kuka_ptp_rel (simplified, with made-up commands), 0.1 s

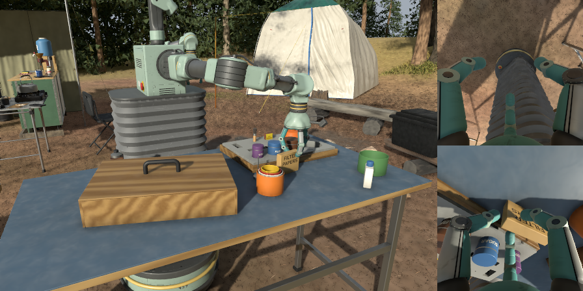R joints 93 84 -105 94 -119 93 -28, 384 -556 77, -1 0 -100, -98 -19 1, 39, tips 0 -27 146, 24 14 146, -24 14 146. L joints 114 83 -93 132 -121 130 -12, 303 385 241, 0 1 -100, 96 -28 0, 85, tips 0 51 147, 44 -26 146, -44 -25 147. Torso joints 354. Base. Camera -294 -1436 462, 37 87 -32, 92 -39 -2

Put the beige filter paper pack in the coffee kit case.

R: GRIP(38.7)
L: GRIP(86.1)
